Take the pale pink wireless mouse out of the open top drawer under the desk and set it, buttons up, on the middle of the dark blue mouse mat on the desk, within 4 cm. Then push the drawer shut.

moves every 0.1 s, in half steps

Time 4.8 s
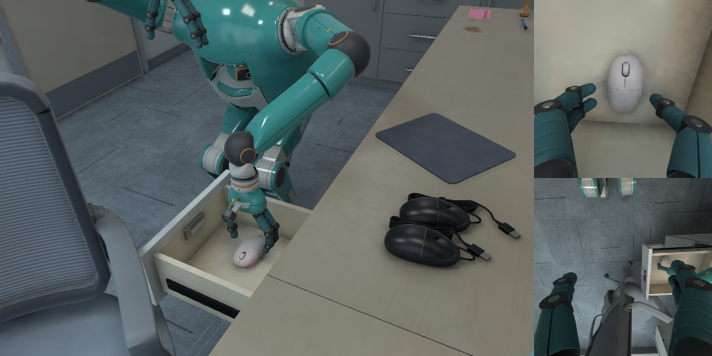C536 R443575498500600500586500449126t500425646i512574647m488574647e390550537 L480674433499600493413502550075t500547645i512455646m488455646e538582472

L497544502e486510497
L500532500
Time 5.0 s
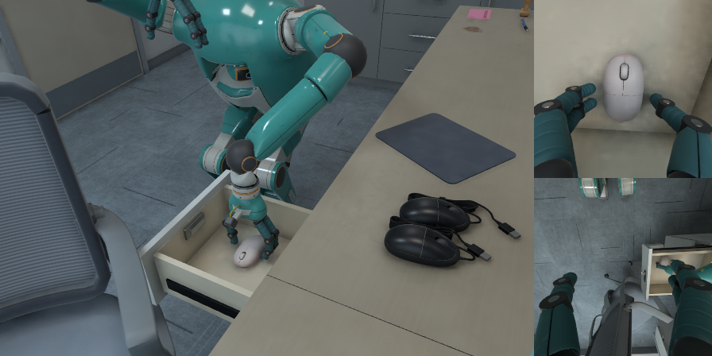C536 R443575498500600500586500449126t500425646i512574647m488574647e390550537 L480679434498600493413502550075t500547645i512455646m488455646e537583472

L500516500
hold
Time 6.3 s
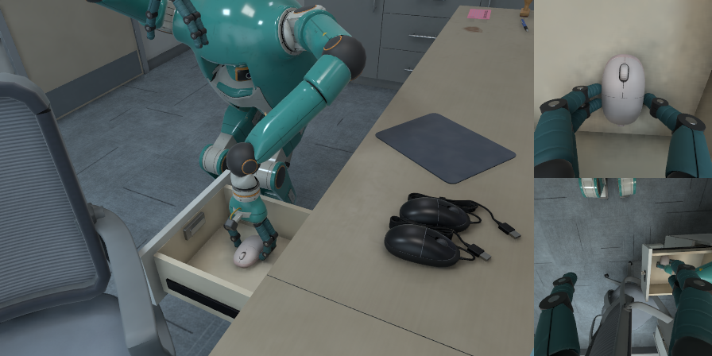C536 R443575498500600500586500449126t500425646i512574647m488574647e390550537 L480680434498600493413502550055t500537645i512464647m488464647e536584472

Lt500497500i500502500m500502500
Lt500492498i500505499m500505499
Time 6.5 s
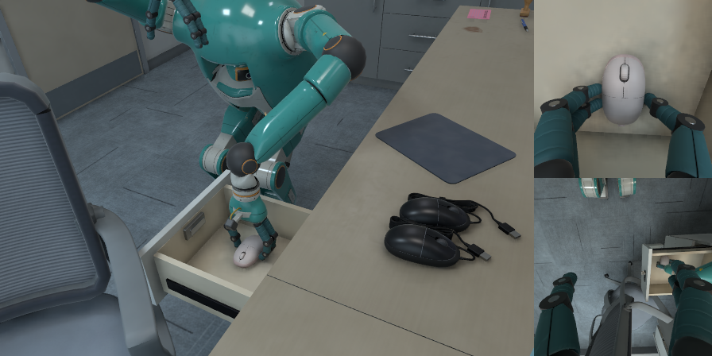C536 R443575498500600500586500449126t500425646i512574647m488574647e390550537 L480680434498600493413502550055t500537646i512464647m488465647e536584472

Lt500487497i500508499m500507499
hold
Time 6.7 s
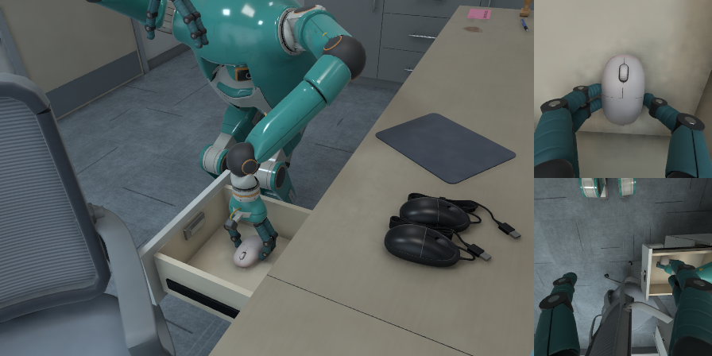C536 R443575498500600500586500449126t500425646i512574647m488574647e390550537 L480680434498600493413502550053t500535645i512465647m488465647e536584472

Lt500488498i500510499m500509499
hold
L500496500
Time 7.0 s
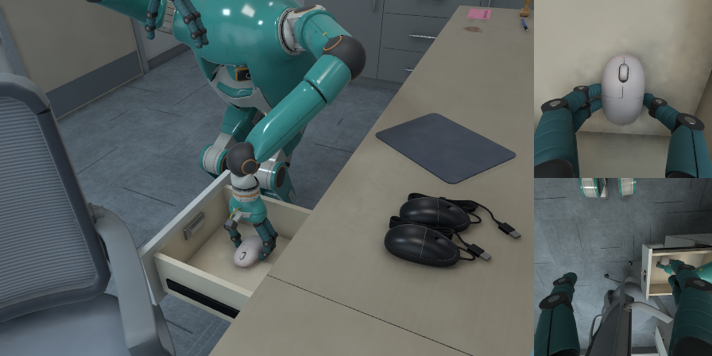C536 R443575498500600500586500449126t500425646i512574647m488574647e390550537 L480680434498600493413502550053t500535645i512465647m488465647e536584472

L502474499
L503448498
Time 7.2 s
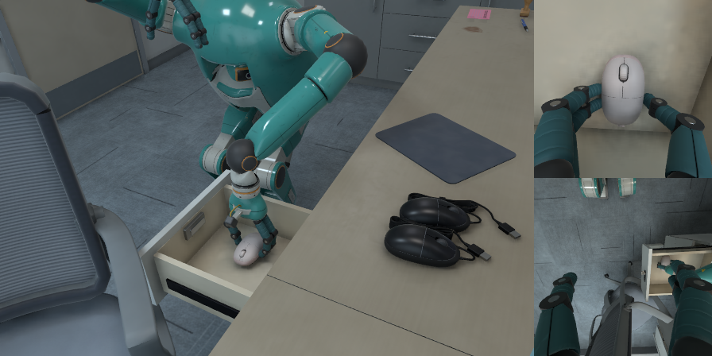C536 R443575498500600500586500449126t500425646i512574647m488574647e390550537 L480676433498600493413502550053t500535645i512465647m488465647e537583472

L507424496
L513410494500502500500
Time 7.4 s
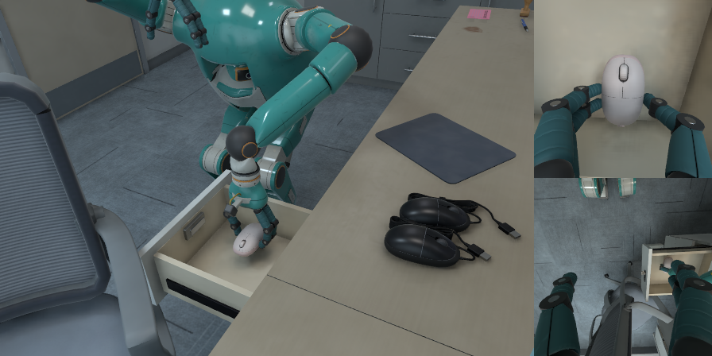C536 R443575498500600500586500449126t500425646i512574647m488574647e390550537 L481667433498600493413502550053t500535645i512465647m488465647e539579473

L516402492500504500500e537470510
L521398489500504500500
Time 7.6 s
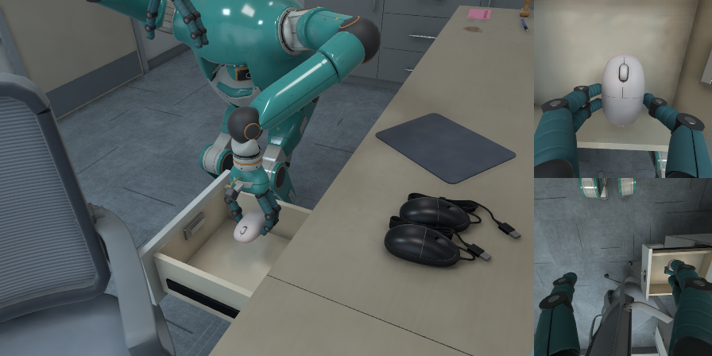C536 R443575498500600500586500449126t500425646i512574647m488574647e390550537 L483656432497600493414502551053t500535645i512465647m488465647e543576475

L531398493500506500500
L543402501502508499500
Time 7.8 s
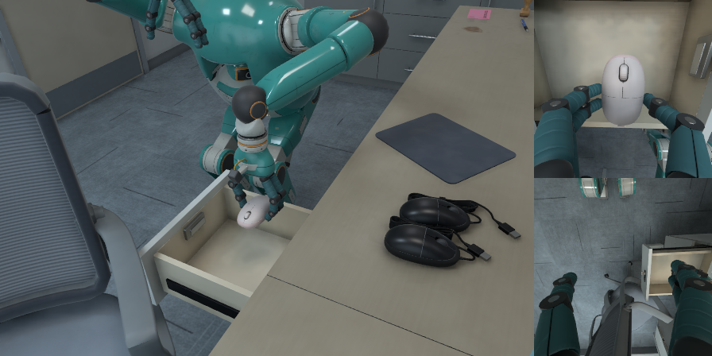C536 R443575498500600500586500449126t500425646i512574647m488574647e390550537 L487645431497600493416502554053t500535645i512465647m488465647e548572476

L557410512502508499500
L566420523502508499500
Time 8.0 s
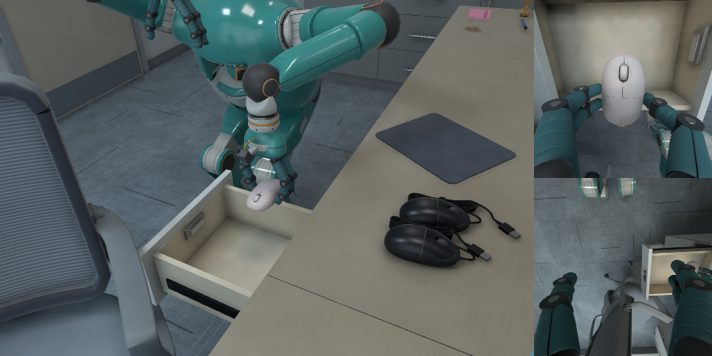C536 R443575498500600500586500449126t500425646i512574647m488574647e390550537 L493636433497600493417502556053t500535645i512465647m488465647e554570479

L574430532503508498500
L579438536505508497500
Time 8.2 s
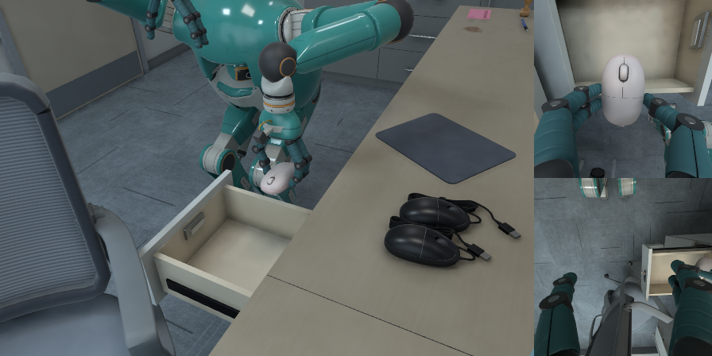C536 R443575498500600500586500449126t500425646i512574647m488574647e390550537 L499630436497600494419502558053t500535645i512465647m488465647e562569483

L584446537505508497500
L588450539505508497500
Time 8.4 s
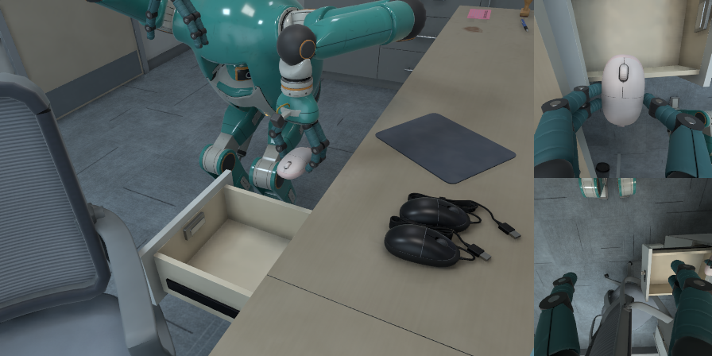C536 R443575498500600500586500449126t500425646i512574647m488574647e390550537 L511623441498600496421501561053t500535645i512465647m488465647e570570488

L592456537503510498500
L594460533503510498500
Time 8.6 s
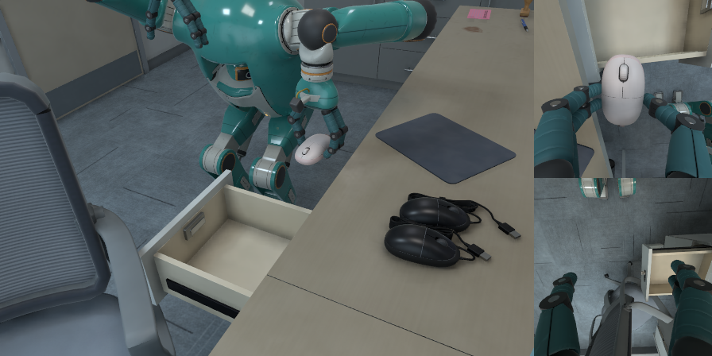C536 R443575498500600500586500449126t500425646i512574647m488574647e390550537 L521618445498600496423501564053t500535645i512465647m488465647e577572493

L599464526502510496500
L601468522501512497500e551524548
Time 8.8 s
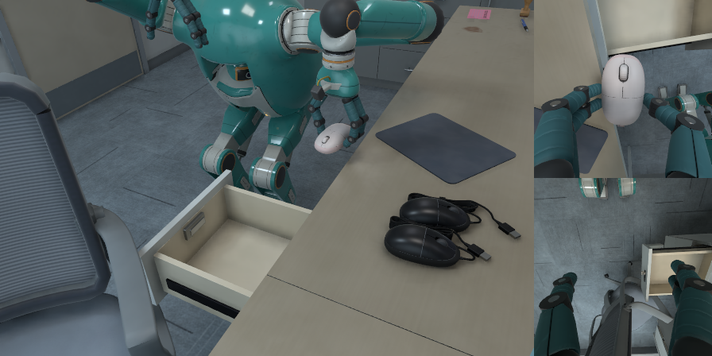C536 R443575498500600500586500449126t500425646i512574647m488574647e390550537 L531614448499600497426501567053t500535645i512465647m488465647e583576498

L605476517502512499500
L608480510500512500500
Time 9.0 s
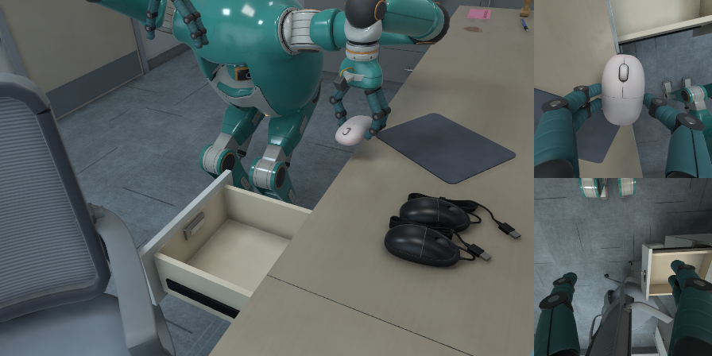C536 R443575498500600500586500449126t500425646i512574647m488574647e390550537 L543611450499600497429501571053t500535645i512465647m488465647e589578504

L606484504498512501500e537518548
L607488502498512501500e533498553
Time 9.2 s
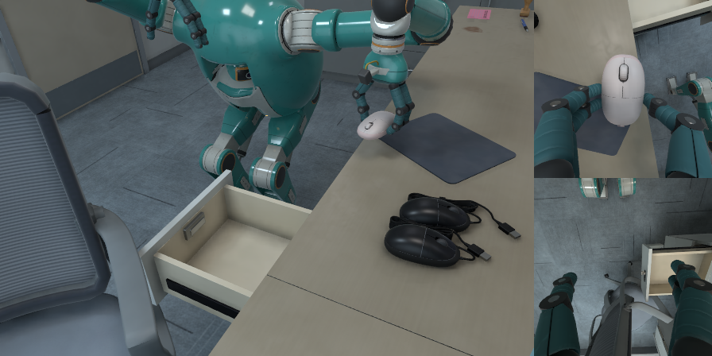C536 R443575498500600500586500449126t500425646i512574647m488574647e390550537 L555610450498600496433501574053t500535645i512465647m488465647e593581509

L609492500500514500500e527486551
L608498496498514501500e523476552
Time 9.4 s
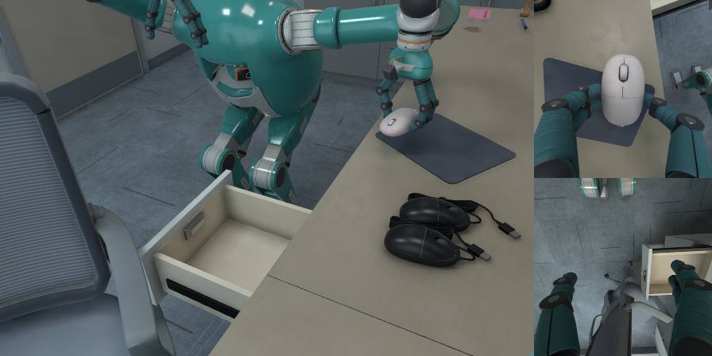C536 R443575498500600500586500449126t500425646i512574647m488574647e390550537 L564609450497600496436501577053t500535645i512465647m488465647e596580515

L607508494498512501500e519478549
L599520497498512501500e515494535
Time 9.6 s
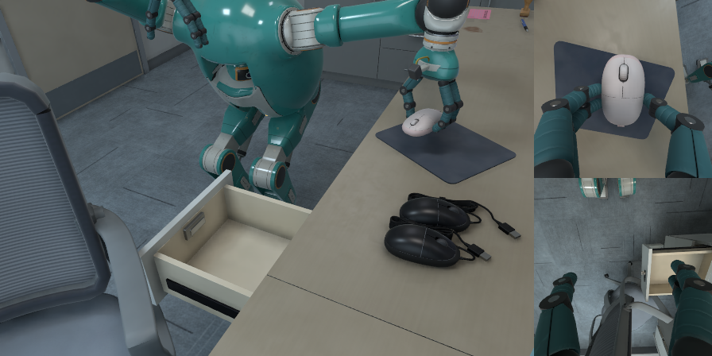C536 R443575498500600500586500449126t500425646i512574647m488574647e390550537 L578610450496600495440501580053t500535645i512465647m488465647e598577520

L581534497498510501500e512508528
L557544497498508501500e510510520
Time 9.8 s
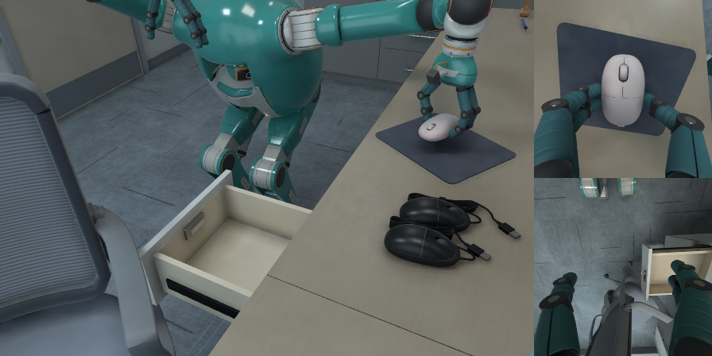C536 R443575498500600500586500449126t500425646i512574647m488574647e390550537 L586615450495600495443501582053t500535645i512465647m488465647e599578523

L532546499
L513540499497502499500
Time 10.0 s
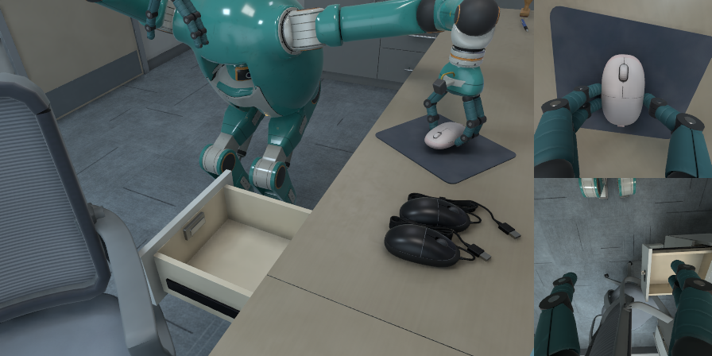C536 R443575498500600500586500449126t500425646i512574647m488574647e390550537 L589620450495600495444501583053t500535645i512465647m488465647e600579525

L504524500
hold
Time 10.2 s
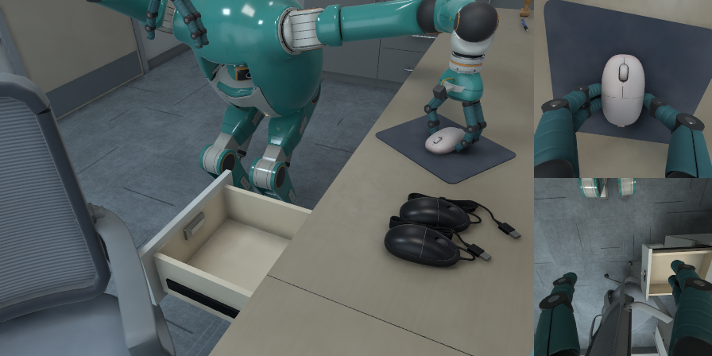C536 R443575498500600500586500449126t500425646i512574647m488574647e390550537 L589622449495600494444502583053t500535645i512465647m488465647e601580526

hold
hold
L500502500
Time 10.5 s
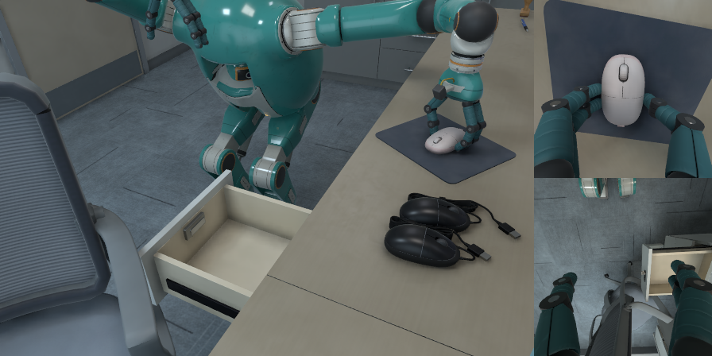C536 R443575498500600500586500449126t500425646i512574647m488574647e390550537 L589622449495600494444502583053t500535645i512465647m488465647e601580526

L500506500
L500510500
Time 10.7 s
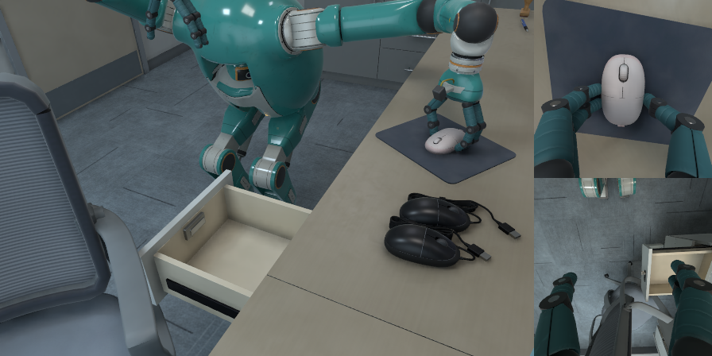C536 R443575498500600500586500449126t500425646i512574647m488574647e390550537 L589622449495600494444502583053t500535645i512465647m488465647e601580526

L500500500
hold
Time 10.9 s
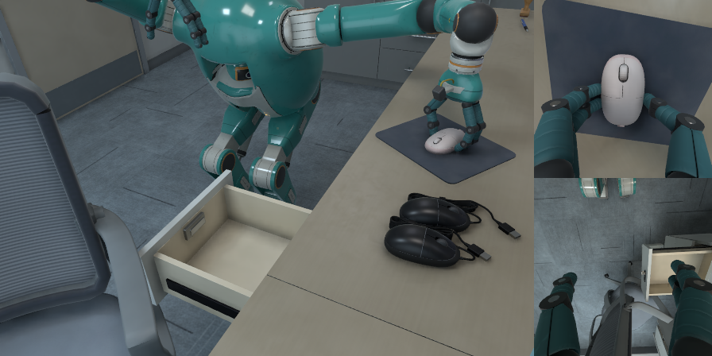C536 R443575498500600500586500449126t500425646i512574647m488574647e390550537 L589622450495600494444502583053t500535645i512465647m488465647e601580526

hold
hold
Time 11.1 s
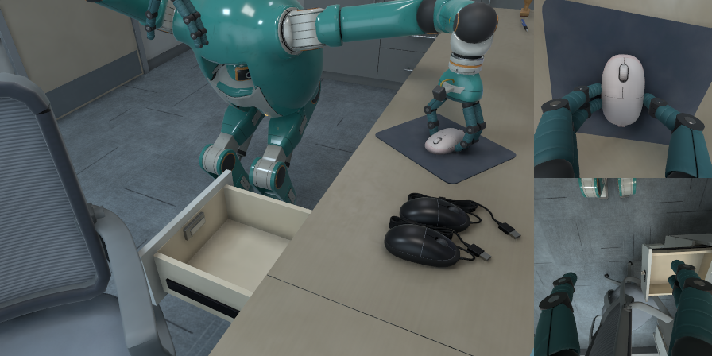C536 R443575498500600500586500449126t500425646i512574647m488574647e390550537 L589622449495600494444502583053t500535645i512465647m488465647e601580526

L500500500
hold
Lt500490499i500508499m500508499
L500502500t500496500i500503500m500503500
Lt500501500i500499500m500499500
Lt500502500i500498500m500498500
L500500500t500503500i500497500m500497500
L500482500t500504500i500496500m500496500
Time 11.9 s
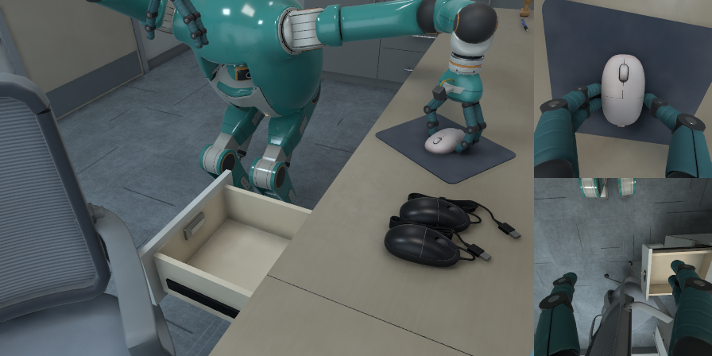C536 R443575498500600500586500449126t500425646i512574647m488574647e390550537 L589622450495600494444502583057t500537645i512463647m488463647e601580526

L500458500t500510500i500491500m500491500
L498434501t500508500
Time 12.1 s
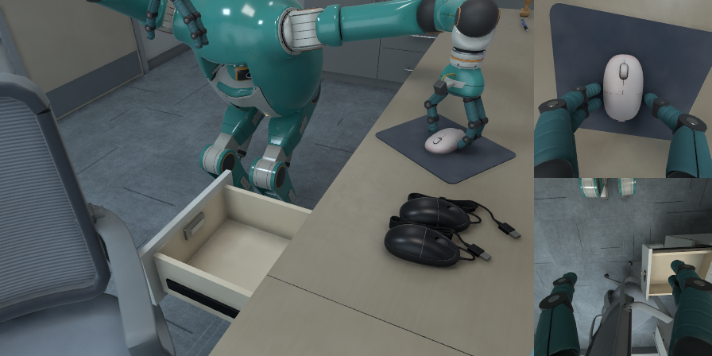C536 R443575498500600500586500449126t500425646i512574647m488574647e390550537 L589618449495600494444502583064t500541646i512460647m488460647e600579525

L494420501
L463434504494508499500m500498500e492470495
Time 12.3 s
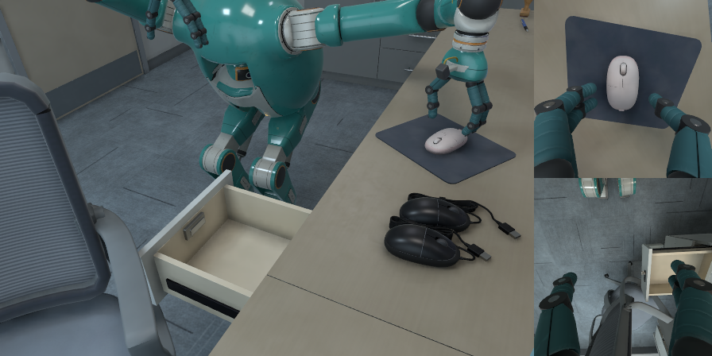C536 R443575498500600500586500449126t500425646i512574647m488574647e390550537 L589609450495600494444502583073t500546646i512455647m488455647e599577523

L422460507488518496500e498478508
L398482510484522493500e501496506
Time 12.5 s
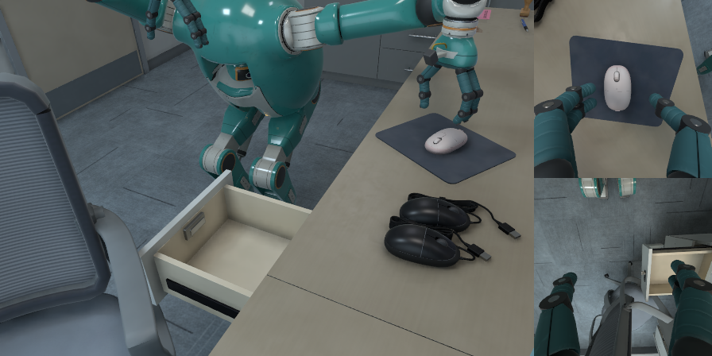C536 R443575498500600500586500449126t500425646i512574647m488574647e390550537 L584605450495599491448505585074t500546646i512454647m488455647e599574524

L389498511483524496500e502508499
L389508511483526499500e500508496
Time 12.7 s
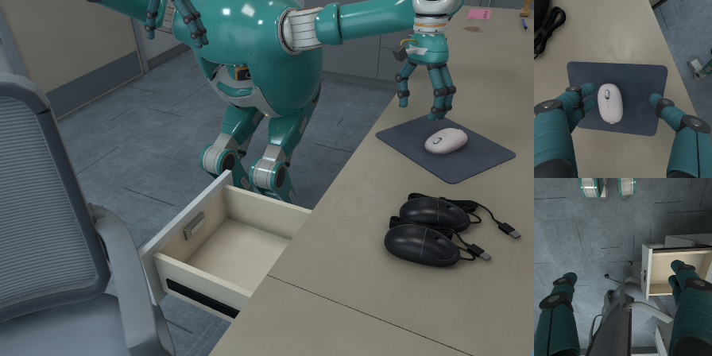C536 R443575498500600500586500449126t500425646i512574647m488574647e390550537 L569604451497599484458513590075t500546646i512454647m488455647e599575524

L389514511483526499500e497504492
L390516512483526499500
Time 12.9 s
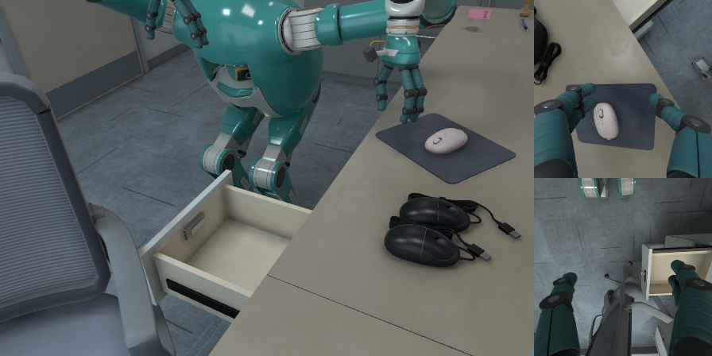C536 R443575498500600500586500449126t500425646i512574647m488574647e390550537 L557605452496597478467520592075t500546646i512454647m488455647e599575523

L390518512484526501500
L390522512484524501500
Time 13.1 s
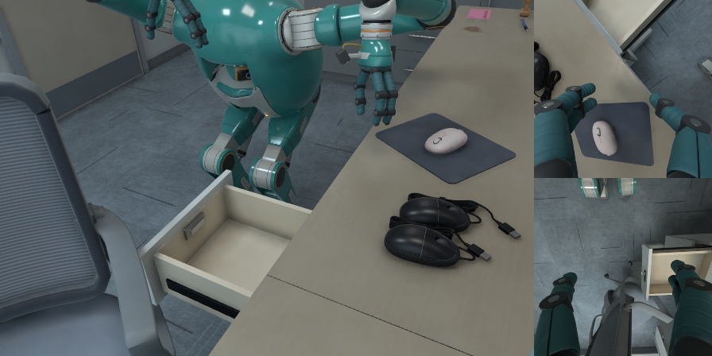C536 R443575498500600500586500449126t500425646i512574647m488574647e390550537 L548607453495596473474525593075t500546646i512454647m488455647e598576520

L393524513486524500500
L394528515488526500500
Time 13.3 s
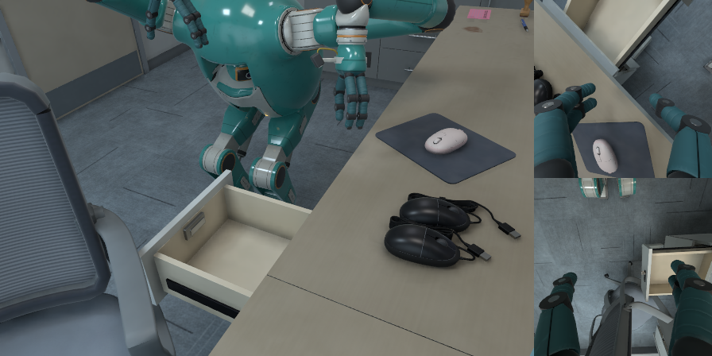C536 R443575498500600500586500449126t500425646i512574647m488574647e390550537 L533610455492594467485531594075t500546646i512454647m488455647e596576516

L394528515489526502500
L392530516489526502500
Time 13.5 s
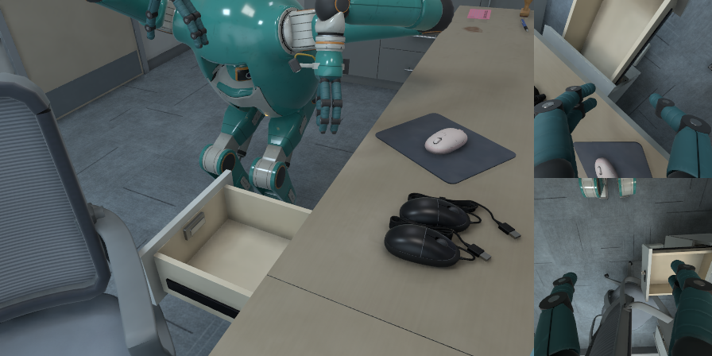C536 R443575498500600500586500449126t500425646i512574647m488574647e390550537 L521613456489593464494535593075t500546646i512454647m488455647e592575510

L394530515488524500500
L395532516490524499500
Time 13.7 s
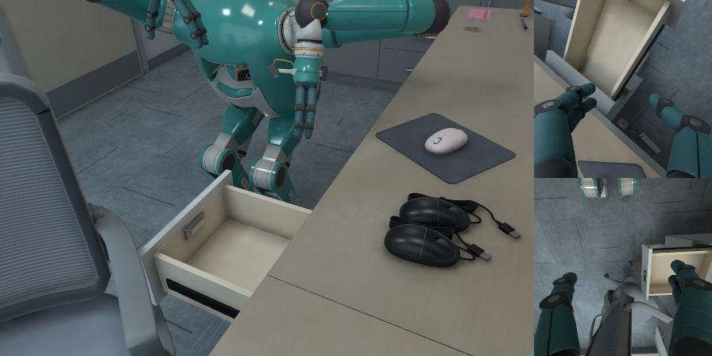C536 R443575498500600500586500449126t500425646i512574647m488574647e390550537 L509616458486591462503539592075t500546646i512454647m488455647e588574504

L396534518491524501500
L396536518491524501500
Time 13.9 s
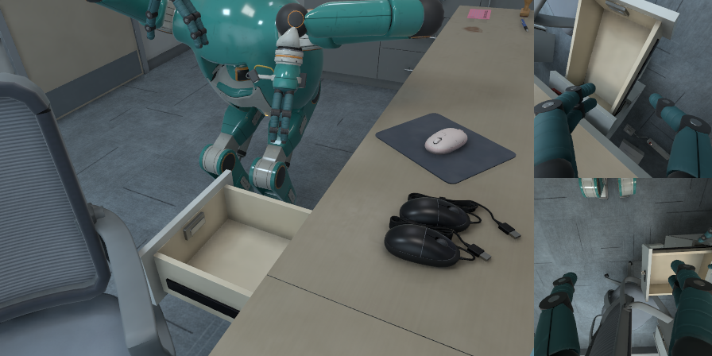C536 R443575498500600500586500449126t500425646i512574647m488574647e390550537 L497620459482590460511542590075t500546646i512454647m488455647e581572497

L396538518491524501500
L397540517493524500500
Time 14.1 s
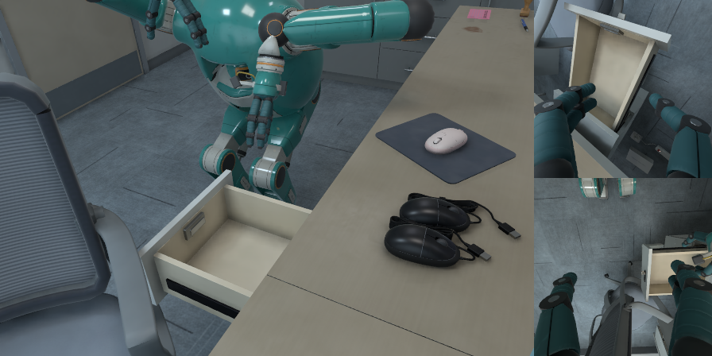C536 R443575498500600500586500449126t500425646i512574647m488574647e390550537 L486624461479589459519545587075t500546646i512454647m488455647e573571490

L400544518494524501500
L402550516492522503500e415506451
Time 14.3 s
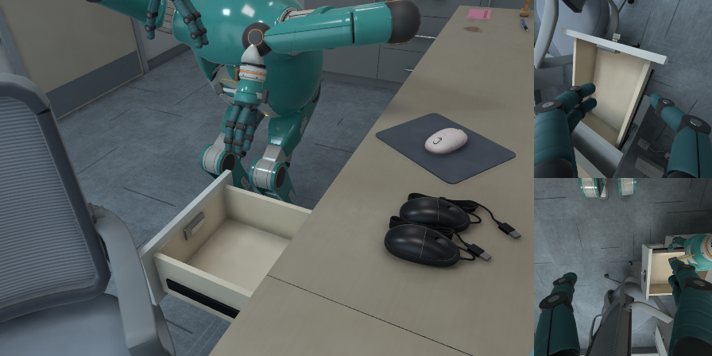C536 R443575498500600500586500449126t500425646i512574647m488574647e390550537 L475629463475588459527547584075t500546646i512454647m488455647e564570484

L408558515492522503500e414516457
L414568514494520501500e417522462
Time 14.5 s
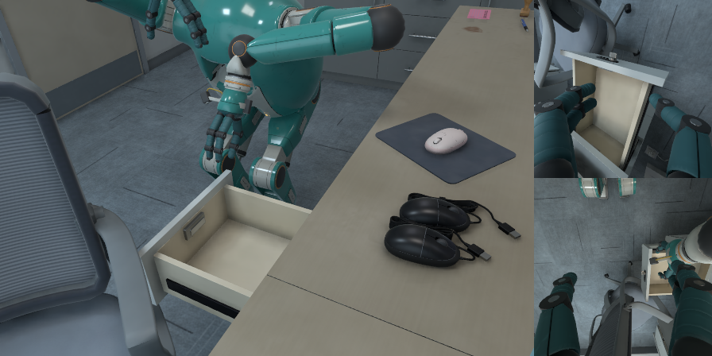C536 R443575498500600500586500449126t500425646i512574647m488574647e390550537 L465635465472587459533549580075t500546646i512454647m488455647e554572479

L422576511494520501500
L437586509494516501500
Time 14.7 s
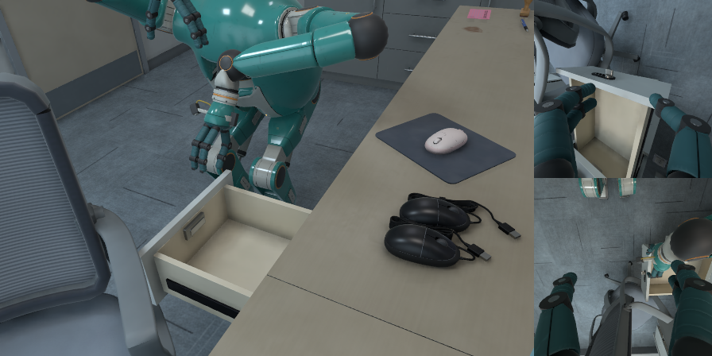C536 R443575498500600500586500449126t500425646i512574647m488574647e390550537 L456643466469586459539551577075t500546646i512454647m488455647e545575475

L454590505497512502500e436524484
L473584503497508502500e453522489
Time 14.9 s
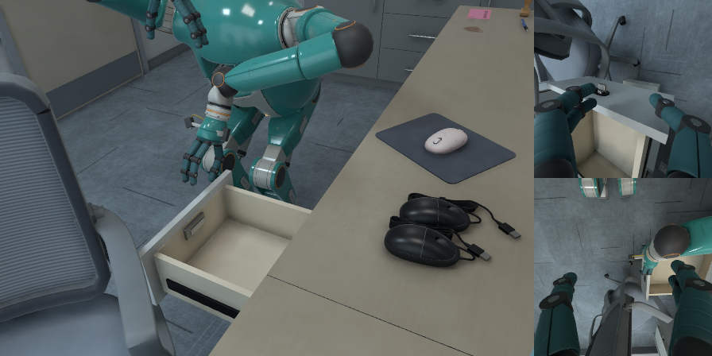C536 R443575498500600500586500449126t500425646i512574647m488574647e390550537 L450654467467585459542552574075t500546646i512454647m488455647e538578473

L489572497e470526493
L499548498e488522496
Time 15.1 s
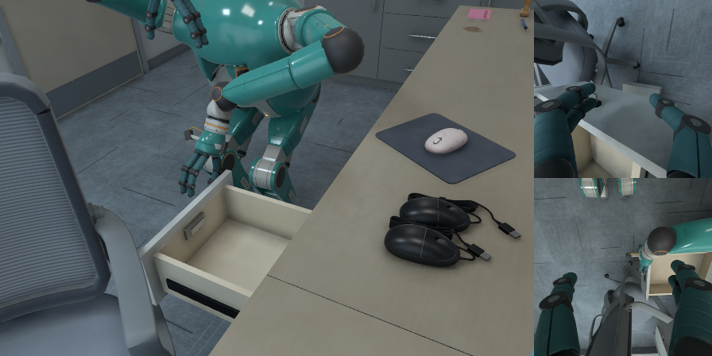C536 R443575498500600500586500449126t500425646i512574647m488574647e390550537 L449661467465584459543553573075t500546646i512454647m488455647e534580472

hold
hold
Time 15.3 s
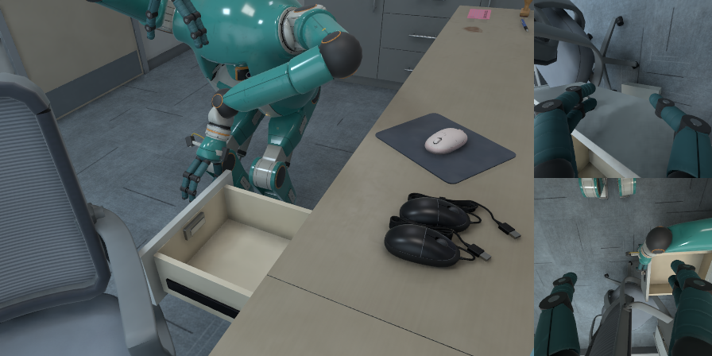C536 R443575498500600500586500449126t500425646i512574647m488574647e390550537 L449664467465584459543553573075t500546646i512454647m488455647e534582472

hold
hold
hold
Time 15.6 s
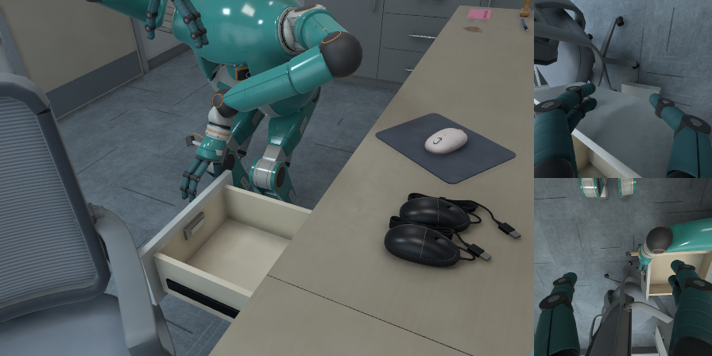C536 R443575498500600500586500449126t500425646i512574647m488574647e390550537 L449664467465584459543553573075t500546646i512454647m488455647e534582472

L517500489501500494500
L537500477503500489500
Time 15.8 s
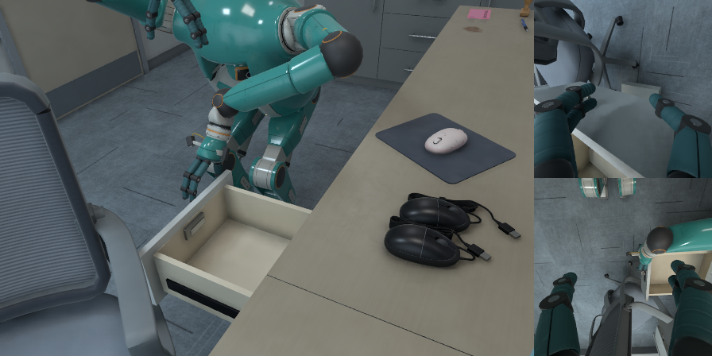C536 R443575498500600500586500449126t500425646i512574647m488574647e390550537 L449664467466585459544553573075t500546646i512454647m488455647e535581472

L551500468503500486500
L559500463506502482500
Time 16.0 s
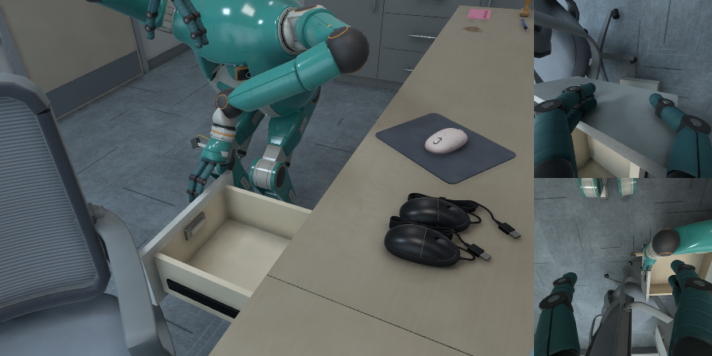C536 R443575498500600500586500449126t500425646i512574647m488574647e390550537 L455664463470587461547549573075t500546646i512454647m488455647e538579473

L577500450505500478500e550488511
L588500445503500475500e551492513
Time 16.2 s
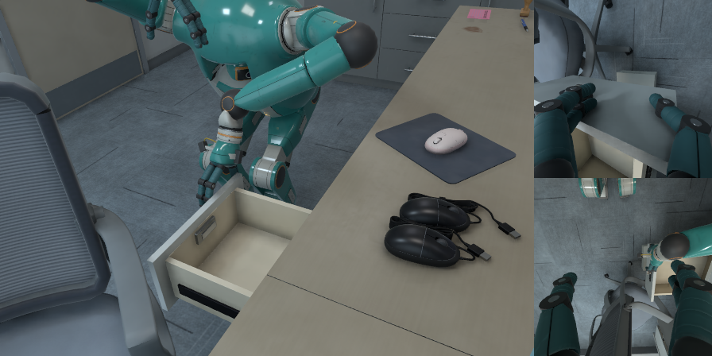C536 R443575498500600500586500449126t500425646i512574647m488574647e390550537 L463664458477590462552544573074t500546646i512454647m488455647e544578474

L595502441504500472500e551490513
L598500441504502469500e543490516
